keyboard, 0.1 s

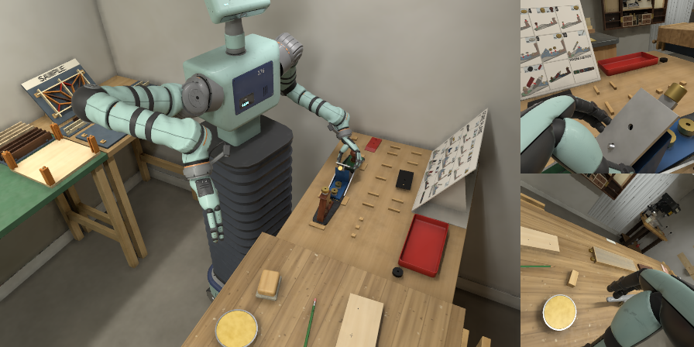R -136 661 635, 1 100 0, 28 0 -96, 81, tips 13 -10 103, 18 89 104, 3 90 105. L 308 1006 1265, -34 78 -53, -87 -3 50, 52, tips 12 -7 104, 19 -72 105, 5 -72 105. Base. Camera 1081, -3 63 77, 100 5 0

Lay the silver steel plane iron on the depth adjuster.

L> a1 f1 s1 k1 q1 x15
